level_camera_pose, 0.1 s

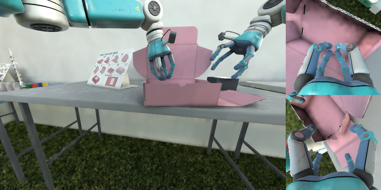R 306 -13 374, -58 81 2, 81 58 -3, 98, tips 0 -56 123, 56 0 123, 0 56 123, -55 0 123. L 85 23 375, 28 96 -4, -40 8 -91, 13, tips 0 13 123, 13 0 123, 0 -13 123, -13 0 123. Base. Head 10 14. Camera 117, 0 25 97, 100 0 0
R576497343442581502581558497098t500500500i500500500m500500500r500500500 L521506344528596496460508409013t500500500i500500500m500500500r500500500 B500500500 E500500

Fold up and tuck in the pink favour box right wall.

L522514343526597498455510411013
